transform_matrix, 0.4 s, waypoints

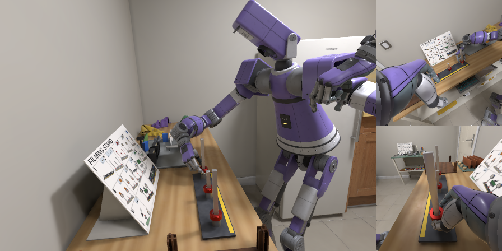R 437 -115 854, -45 37 -81, 64 77 -1, 20, tips 15 23 124, 15 71 125, 6 44 72, -10 41 64. L 259 293 1163, -13 -22 -97, -86 51 0, 29, tips 15 -16 124, 15 -78 125, 7 -43 74, -10 -40 66. Base. Camera 858 626 1283, -43 -87 -25, -89 46 -6
right matrix: -0.622 0.639 -0.453 0.437 0.521 0.769 0.370 -0.115 0.585 -0.006 -0.811 0.854; gripper: 0.020; thumb: 0.015 0.023 0.124; index: 0.015 0.071 0.125; middle: 0.006 0.044 0.072; ring: -0.010 0.041 0.064
left matrix: -0.489 -0.863 -0.127 0.259 -0.835 0.505 -0.217 0.293 0.252 0.000 -0.968 1.163; gripper: 0.029; thumb: 0.015 -0.016 0.124; index: 0.015 -0.078 0.125; middle: 0.007 -0.043 0.074; ring: -0.010 -0.040 0.066
base: 0.000 0.000 0.000

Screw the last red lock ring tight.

right matrix: -0.092 0.993 -0.073 0.434 0.806 0.117 0.581 -0.116 0.585 -0.006 -0.811 0.854; gripper: 0.005; thumb: 0.016 0.036 0.122; index: 0.016 0.058 0.122; middle: 0.006 0.044 0.068; ring: -0.010 0.041 0.060
left matrix: -0.489 -0.863 -0.127 0.259 -0.836 0.505 -0.217 0.294 0.251 0.000 -0.968 1.163; thumb: 0.014 -0.015 0.124; ring: -0.010 -0.040 0.065
